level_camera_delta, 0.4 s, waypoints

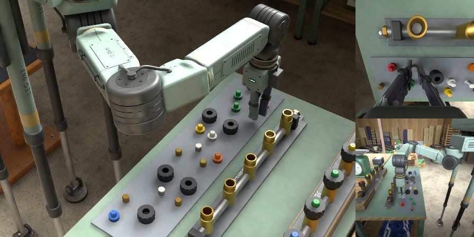R 187 872 944, 0 100 0, -58 0 -82, 13. Camera 916, 0 69 72, 100 0 0

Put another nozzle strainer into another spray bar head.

R492455459500500500496
